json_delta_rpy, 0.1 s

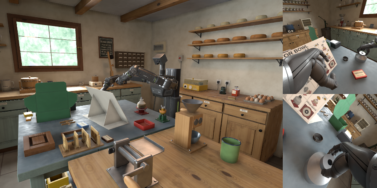R 670 -256 84, 0 0 -100, 94 33 0, 42, tips 13 12 104, 20 65 105, 5 67 105, -8 34 54, -18 33 49. L 618 140 282, -15 -57 -81, -97 26 0, 25, tips 13 -13 90, 14 -66 91, 5 -37 62, -8 -34 55, -18 -33 50. Base. Camera 1191 1489 491, -49 -85 -20, -87 50 2

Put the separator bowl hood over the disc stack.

{"right": {"position": {"x": 0.1, "y": 0.3, "z": 3.9}, "grip": 0.33, "index": {"index_x": 0.1, "index_y": -1.7, "index_z": -0.6}, "middle": {"middle_x": 0.0, "middle_y": -1.4, "middle_z": -0.5}}}
